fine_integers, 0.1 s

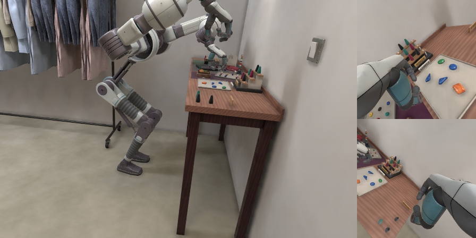R 612 -582 1171, 1 0 -100, 91 42 1, 8, tips 24 37 133, 26 78 135, 9 54 92. L 612 -127 955, 4 -6 -100, -98 18 -5, 7, tips 24 -39 133, 26 -77 136, 9 -54 93. Camera 673 -1746 1270, -16 91 -39, 97 21 9
61232,-58192,117111,16868,26462,106,833,2442,3747,13331,2617,7847,13493,876,5393,9237,61204,-12689,95517,20072,-24121,1108,667,2416,-3879,13317,2645,-7745,13566,860,-5427,9271

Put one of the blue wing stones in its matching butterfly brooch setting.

61232,-58206,117068,16869,26467,127,886,2426,3684,13402,2607,7845,13486,876,5396,9252,63033,-15078,93916,23408,-21067,910,732,2399,-3829,13391,2642,-7761,13574,858,-5438,9198
